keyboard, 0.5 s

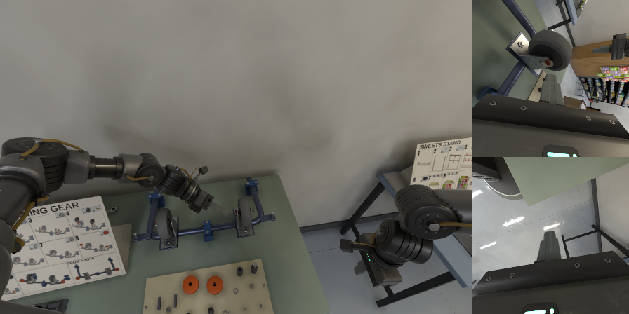R 344 649 180, 0 100 0, -2 0 100, 0. L -37 650 359, 79 58 -21, 35 -71 -61, 0. Base. Camera 817, 0 73 69, 100 0 0

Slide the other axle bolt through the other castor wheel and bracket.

L> d39 r1 s57 k38 q28 j15 z29
